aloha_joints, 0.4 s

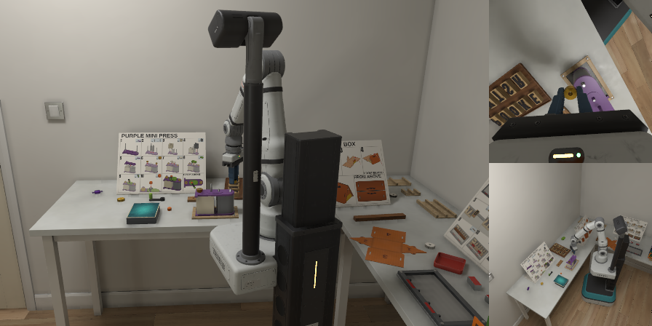R joints -4 7 133 0 40 -37, 414 25 142, 0 0 -100, -66 75 0, 23. Torso joints 443. Base. Camera -1053 567 711, 88 -36 -30, -37 -93 1
[-0.071, 0.128, 2.320, -0.004, 0.692, -0.645, 0.21, 0.443, 0.000, 0.000, 0.000]

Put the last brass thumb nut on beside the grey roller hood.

[-0.117, 0.116, 2.355, -0.004, 0.669, -0.598, 0.00, 0.443, 0.000, 0.000, 0.000]
